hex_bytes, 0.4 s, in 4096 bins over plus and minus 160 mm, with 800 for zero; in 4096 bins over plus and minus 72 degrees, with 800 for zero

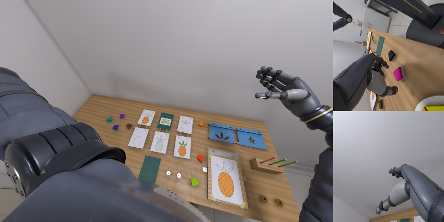R 297 215 285, -88 4 48, 47 -15 87, 96, tips 15 -12 123, 21 106 124, 4 106 125, -13 107 122, -28 104 102. L -363 669 209, 26 86 43, -85 0 52, 39, tips 15 -10 125, 15 -83 126, 6 -44 74, -10 -40 66, -21 -39 59. Base. Camera 720, 0 79 62, 100 0 0

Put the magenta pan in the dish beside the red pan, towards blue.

8008008008008008000008008008008008008008008008008008008008008008008197E68488578028A0977800800800800800800800800800800800800800800800800800800
